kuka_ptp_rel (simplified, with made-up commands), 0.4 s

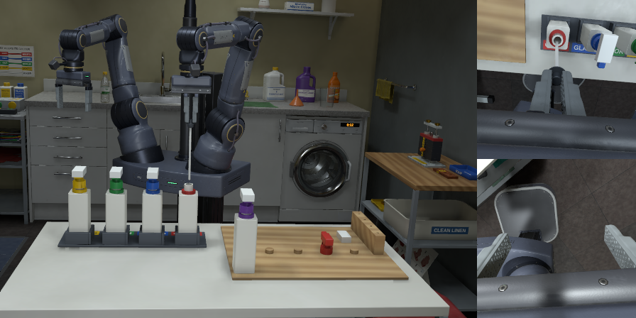R joints -2 -10 6 111 -19 82 11, 307 -259 356, 0 0 -100, 0 -100 0, 110. L joints -25 11 -21 86 -17 86 36, 429 261 384, 0 1 -100, 50 -87 -1, 10. Torso joints 578. Base. Camera 1867 1034 635, -90 -38 -22, -40 91 5

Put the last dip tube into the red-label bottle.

L: PTP_REL {A1 0.92, A2 0.50, A3 -0.30, A4 3.79, A5 0.05, A6 -4.48, A7 0.12}
L: GRIP(0.0)
